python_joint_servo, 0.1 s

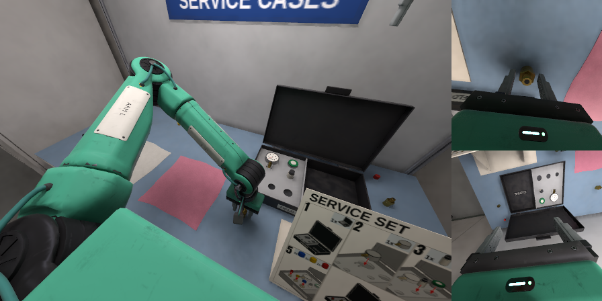R joints 134 18 -101 56 -56 115 -139, 615 -154 555, 0 0 -100, 0 100 0, 110. L joints 106 26 -123 131 -97 62 -80, 379 89 34, 0 0 -100, 5 100 0, 48. Torso joints 622. Base. Head 26 43. Camera 130 36 568, 66 32 -69, 43 -90 0
right.servo_j([2.339, 0.322, -1.771, 0.979, -0.978, 2.012, -2.424])
right.gripper.move(0.110)
left.servo_j([1.846, 0.455, -2.140, 2.292, -1.685, 1.076, -1.392])
left.gripper.move(0.048)
torso.move(0.622)
base.move(0.000, 0.000, 0.000)
head.move(0.449, 0.751)

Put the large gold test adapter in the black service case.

left.servo_j([1.847, 0.458, -2.140, 2.291, -1.683, 1.076, -1.397])
left.gripper.move(0.041)
head.move(0.449, 0.753)
